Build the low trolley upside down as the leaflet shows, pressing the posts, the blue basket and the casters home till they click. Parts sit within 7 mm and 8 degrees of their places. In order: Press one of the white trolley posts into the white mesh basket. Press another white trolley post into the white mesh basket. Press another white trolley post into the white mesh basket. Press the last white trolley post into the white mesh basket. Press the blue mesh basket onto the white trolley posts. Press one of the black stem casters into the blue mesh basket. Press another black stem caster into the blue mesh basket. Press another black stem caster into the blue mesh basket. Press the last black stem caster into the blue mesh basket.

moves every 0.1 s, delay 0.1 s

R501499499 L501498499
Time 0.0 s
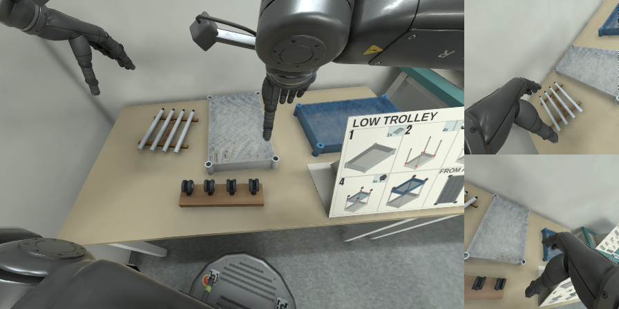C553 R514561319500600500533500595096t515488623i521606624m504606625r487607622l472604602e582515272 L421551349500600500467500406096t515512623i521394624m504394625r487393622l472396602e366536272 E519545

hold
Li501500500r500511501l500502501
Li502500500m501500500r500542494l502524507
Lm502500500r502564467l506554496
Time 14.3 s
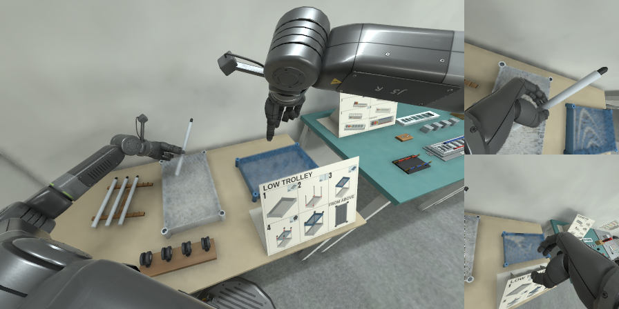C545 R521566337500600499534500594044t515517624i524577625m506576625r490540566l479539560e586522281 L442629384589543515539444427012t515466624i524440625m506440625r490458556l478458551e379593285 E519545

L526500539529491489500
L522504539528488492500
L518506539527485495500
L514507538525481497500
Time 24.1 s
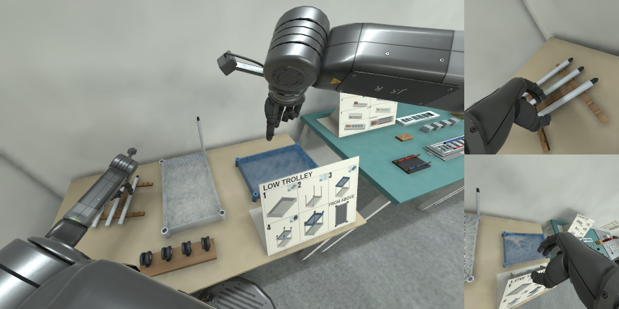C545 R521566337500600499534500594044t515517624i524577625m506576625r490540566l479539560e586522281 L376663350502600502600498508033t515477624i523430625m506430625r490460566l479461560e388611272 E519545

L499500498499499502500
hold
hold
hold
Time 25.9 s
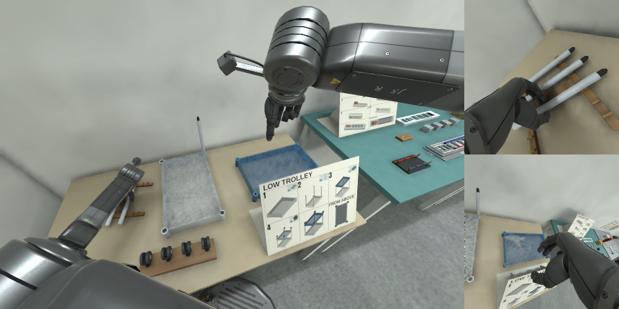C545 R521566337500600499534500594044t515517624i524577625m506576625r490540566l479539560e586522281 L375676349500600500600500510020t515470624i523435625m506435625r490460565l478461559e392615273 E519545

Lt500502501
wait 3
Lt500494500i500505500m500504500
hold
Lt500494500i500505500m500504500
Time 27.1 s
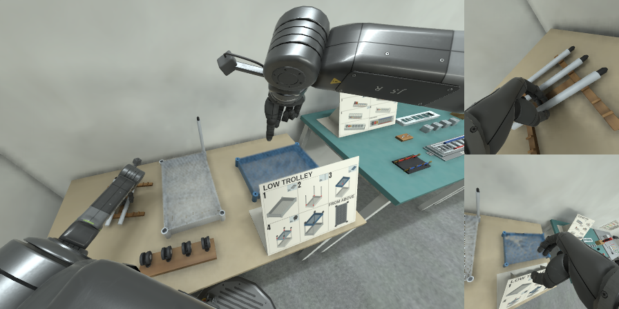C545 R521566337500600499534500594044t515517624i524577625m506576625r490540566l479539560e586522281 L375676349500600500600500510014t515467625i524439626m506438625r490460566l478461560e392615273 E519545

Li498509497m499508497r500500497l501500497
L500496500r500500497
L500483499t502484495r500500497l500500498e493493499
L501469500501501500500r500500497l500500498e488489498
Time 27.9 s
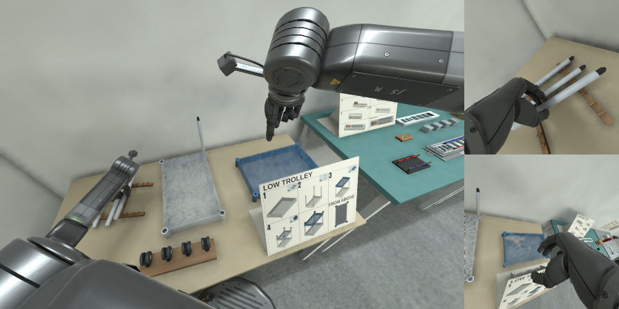C545 R521566337500600499534500594044t515517624i524577625m506576625r490540566l479539560e586522281 L378661351506600503600494502012t515466624i523439625m506439625r490459559l479460553e386610272 E519545

L524477520509521482500
L525478521510521481500r500499498l500499498
L526478520512521481500
L526477520513519481500
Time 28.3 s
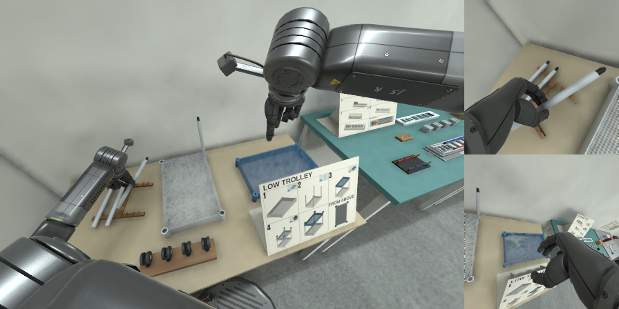C545 R521566337500600499534500594044t515517624i524577625m506576625r490540566l479539560e586522281 L388652359532594509592472473012t515466624i523439625m506439625r490458557l478459551e385609270 E519545

L527477520515518482500r499498499
L526476521517516482500
L526476521519514482500
L524476521521512482500
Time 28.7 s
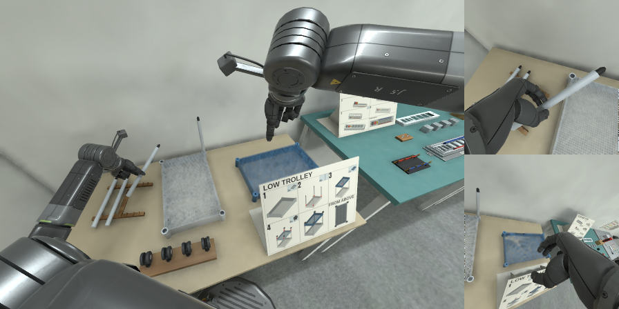C545 R521566337500600499534500594044t515517624i524577625m506576625r490540566l479539560e586522281 L399643368557581516574459446012t515466624i523439625m506439625r490457556l478458551e387611268 E519545

L522477521523509483500
L519478521524506483500
L515480522525502484500
L512483524526499486500
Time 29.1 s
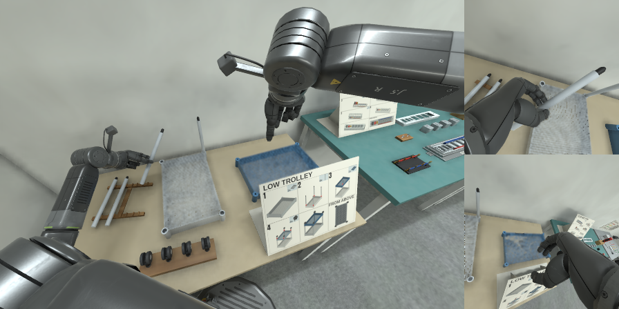C545 R521566337500600499534500594044t515517624i524577625m506576625r490540566l479539560e586522281 L408633377576558530557463426012t515466624i523439625m506439625r490457556l478458551e394618268 E519545

L507490525526494488500
L503495526526490489500
L499501526525486491500
L495504526523483492500
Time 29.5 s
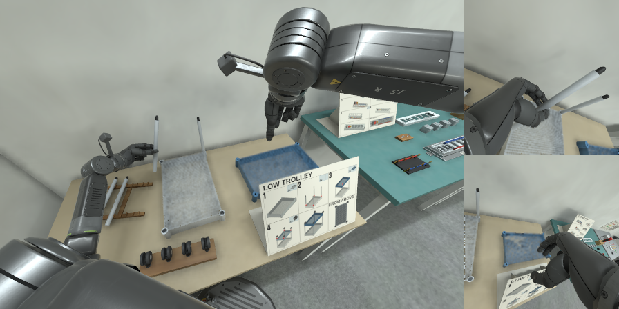C545 R521566337500600499534500594044t515517624i524577625m506576625r490540566l479539560e586522281 L410629388580531552559481421012t515466624i523439625m506439625r490457556l478458551e408627269 E519545

L490507524520479495500
L486508522518477496500
L485509519515476498500
L485510515512477499500
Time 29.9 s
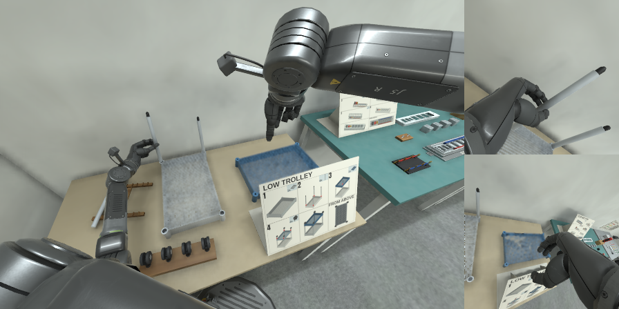C545 R521566337500600499534500594044t515517624i524577625m506576625r490540566l479539560e586522281 L406630397566511574575494434012t515466624i523439625m506439625r490457556l478458551e419631272 E519545

L488515510508483499500
L493521506504490499500
L498519502502495500500
L501511500
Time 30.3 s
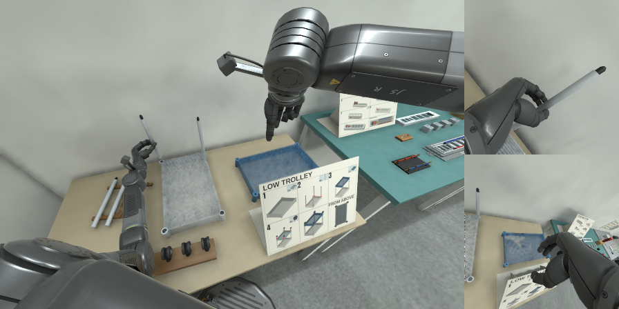C545 R521566337500600499534500594044t515517624i524577625m506576625r490540566l479539560e586522281 L400637403547500588588499453012t515466624i523439625m506439625r490457556l478458551e434632280 E519545

L501504499t501484495
hold
hold
hold
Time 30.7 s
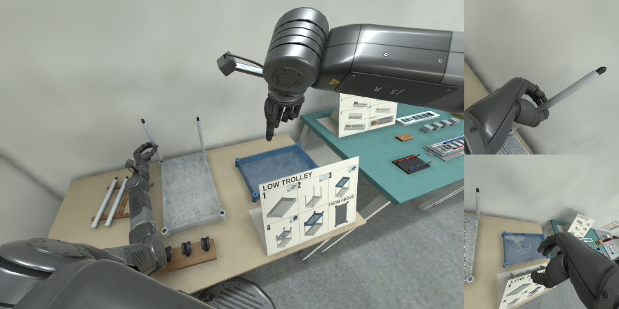C545 R521566337500600499534500594044t515517624i524577625m506576625r490540566l479539560e586522281 L400640403546500589589500454012t515466624i523439625m506439625r490457556l478458551e436632281 E519545

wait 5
Lr500501503
hold
hold
Lr500501502
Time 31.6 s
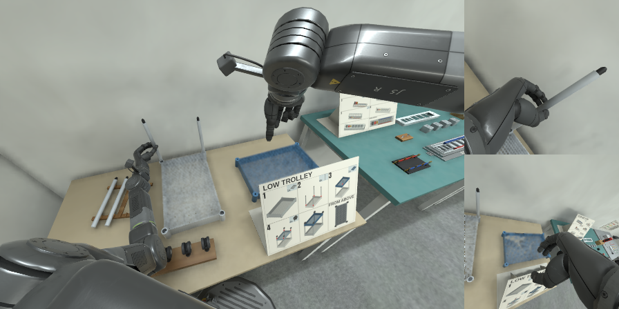C545 R521566337500600499534500594044t515517624i524577625m506576625r490540566l479539560e586522281 L400640403546500589589500454012t515466624i523439625m506439625r490458558l478458551e436632281 E519545

Lr500502501
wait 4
L500500498
L500503498500500501500
L500505498
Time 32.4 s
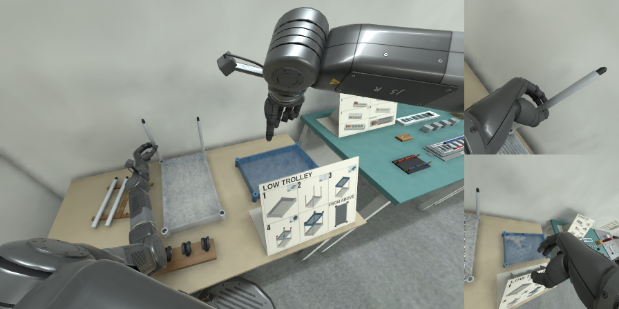C545 R521566337500600499534500594044t515517624i524577625m506576625r490540566l479539560e586522281 L400640402546500589589500454012t515466624i523439625m506439625r490459559l478458551e436632281 E519545

L501505499
L501505499
L501504499
hold
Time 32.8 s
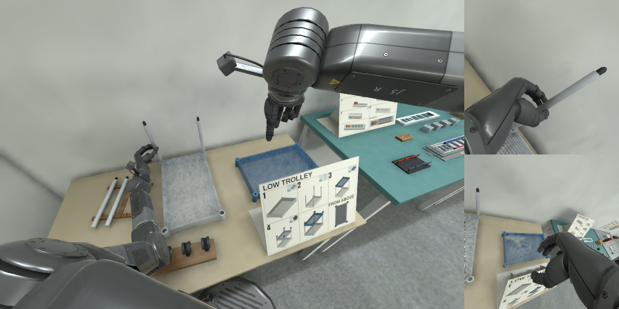C545 R521566337500600499534500594044t515517624i524577625m506576625r490540566l479539560e586522281 L400643402546500589589501454012t515466624i523439625m506439625r490459559l478458551e438631282 E519545

L501500499
hold
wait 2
L500506499t501486496i500506498m500505498r500500506l501502508
L500514499t503473489i498513496m500512495r500500503l501502506
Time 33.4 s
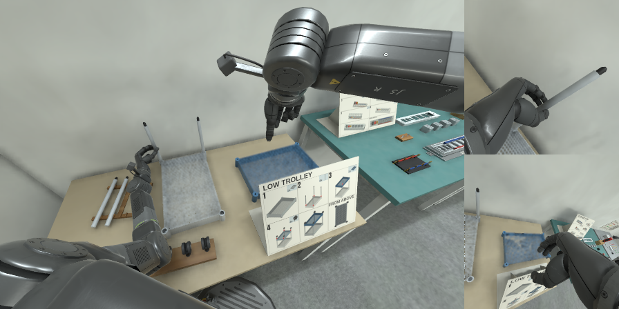C545 R521566337500600499534500594044t515517624i524577625m506576625r490540566l479539560e586522281 L400644402546500589589501454012t515466624i523439625m506439625r490459559l478459551e438631282 E519545

L500517499t505462480i497519492m499518491r500499500l501500502
L501514499r500500497l500499498
L501512499r500500497
L501513498t505464481i498520492r500499497l500500498
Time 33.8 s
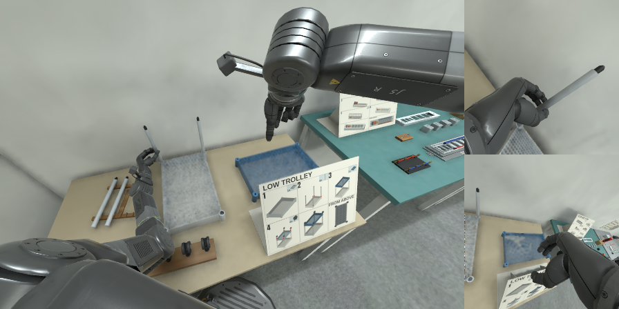C545 R521566337500600500534500594044t515517624i524577625m506576625r490540566l479539560e585522282 L400649403546499589589501454010t516464624i523439625m504439625r490459560l479459554e440630287 E519545

L501513498r500499497l500499498
hold
L500504498t501464481r500499498l500499498
L500498498
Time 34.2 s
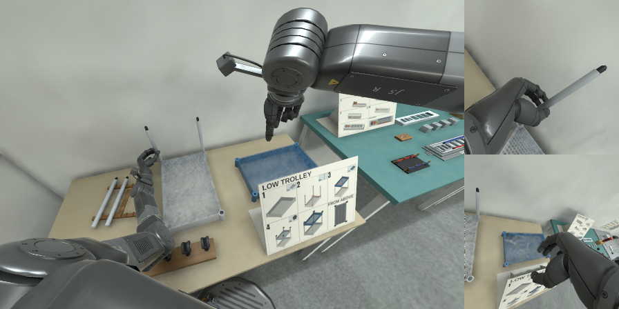C545 R521566337500600500534500594044t515517624i524577625m506576625r490540566l479539560e585522282 L399650403546499589589502454010t518464624i525439626m504439625r490458558l478459552e439629289 E519545

L500498498
hold
L500499498
hold
hold
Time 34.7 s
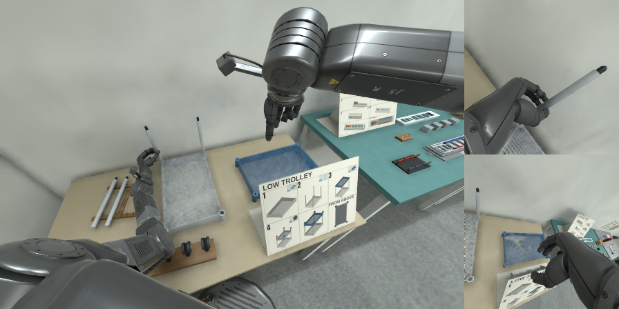C545 R521566337500600499534501594044t515517624i524577625m506576625r490540566l479539560e585522281 L400649403546500589589501454010t516464624i525439626m503439625r490458557l478458551e440630286 E519545

Lt500481493i497510497m501510496
Lt501500500i500501500m500501500
Lt500501500i500499500m500499500
Lt500501500i501498500m500498500
Lt500501499i500498499m500498499
Lt500502499i500497499m499497499
Lt499510500i500493500m500492500r500501502l501502502
L500498497i499493500m502492500r500503504l500501503
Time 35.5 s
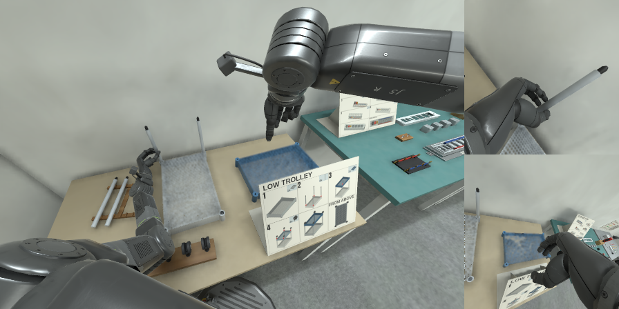C545 R521566337500600499534500594044t515517624i524577625m506576625r490540566l479539560e585522281 L400650402546500589589500454017t517468624i525436625m503436625r490458557l478458551e440630286 E519545

L494498486t499507500m503496500r500502506l501502506
L489498473500502501500m502499500r500500504
L491499469497509503500r500500503l500500503
L498500473493517506500m501500500r500500502l500500502
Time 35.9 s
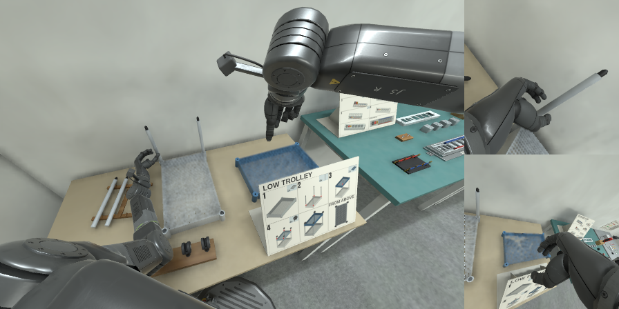C545 R521566337500600499534501594044t515517624i524577625m506576625r490540566l479539560e585522281 L397650396547501588588501453033t516477624i524429625m506429625r490460562l479461557e436633278 E519545

L503502481488522508500r500500502l500500502
L507504485485523509500r500500502e441490476
L507506486481522509500r500500502e440484480
L505508484478519509500e442479484
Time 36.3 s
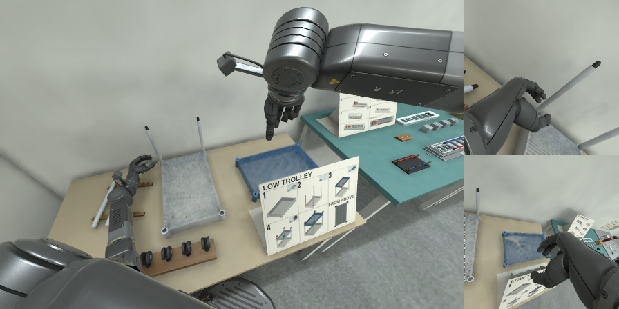C545 R521566337500600499534500594044t515517624i524577625m506576625r490540566l479539560e586522281 L399652388568520570572500430033t516477624i524429625m507429625r490460565l478461559e415630268 E519545

L500508483475514508500
L496508481474510508500
L491509479472506509500
L488509478472502510500
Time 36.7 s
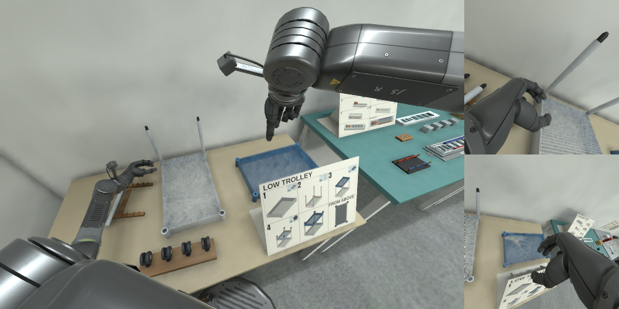C545 R521566337500600499534500594044t515517624i524577625m506576625r490540566l479539560e586522281 L400656382575544548560485421033t516477624i524429625m507429625r490460566l479461559e400623264 E519545

L484508478472498511500
L482507478474494511500
L479506477475491512500
L478505477476489513500
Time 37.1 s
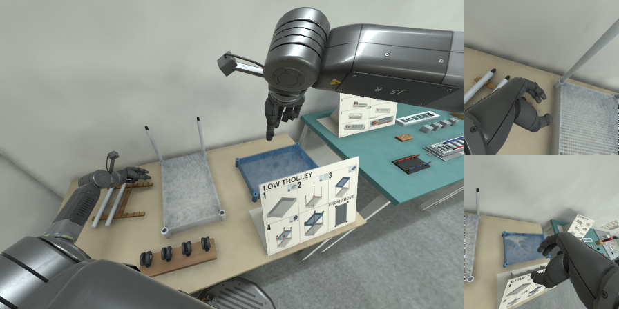C545 R521566337500600499534500594044t515517624i524577625m506576625r490540566l479539560e586522281 L392662371565571526566464434033t516477624i524429625m507429625r490460566l479461559e385611264 E519545

L475503477477486515500
L474502477479484516500
L475501477482483516500
L475500477485482517500
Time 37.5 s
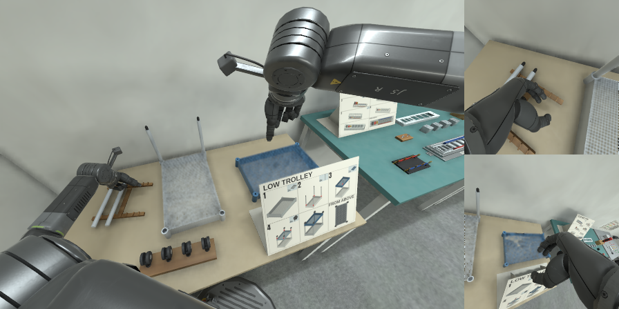C545 R521566337500600499534500594044t515517624i524577625m506576625r490540566l479539560e586522281 L381664362545588513584463459033t516477624i524429625m507429625r490460566l479461559e381605266 E519545

L475498478487480518500
L475498479488479518500
L476496480490479518500
L479496482492481518500
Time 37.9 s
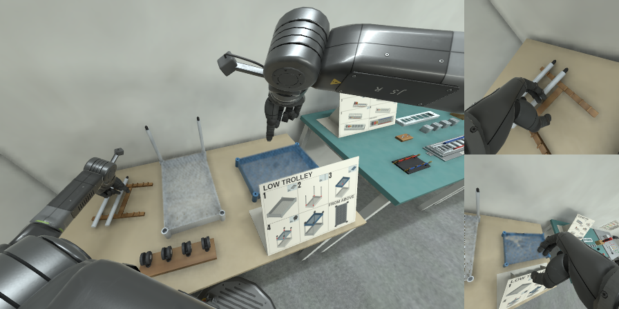C545 R521566337500600500534500594044t515517624i524577625m506576625r490540566l479539560e586522281 L371664354523597507596478485033t516477624i524429625m507429625r490460566l479461559e380604268 E519545

L484497485494485514500
L489498490496490510500
L494499494497494505500
L498499497498497503500
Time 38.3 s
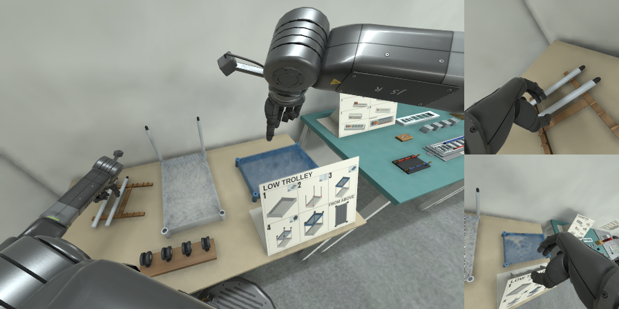C545 R521566337500600499534500594044t515517624i524577625m506576625r490540566l479539560e586522281 L363664348503600502600497507033t516477624i524429625m507429625r490460566l479461559e381604270 E519545

hold
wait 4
L501499500
hold
hold
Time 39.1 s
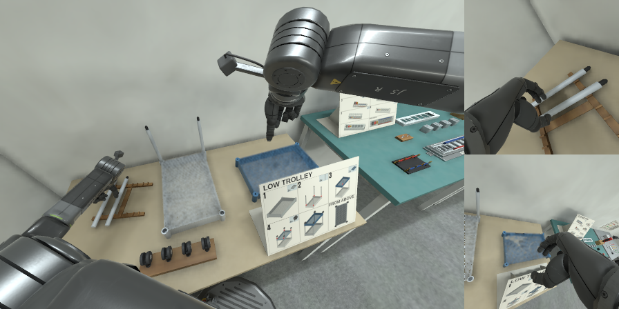C545 R521566337500600499534500594044t515517624i524577625m506576625r490540566l479539560e586522281 L362664348500600500600500510033t516477624i524429625m507429625r490460566l479461559e382604272 E519545

L501513500t499499500i500502500m500502500
L501526500501500500500t499496500i500504500m500504500
L501532500
L501525500i500503500m500503500
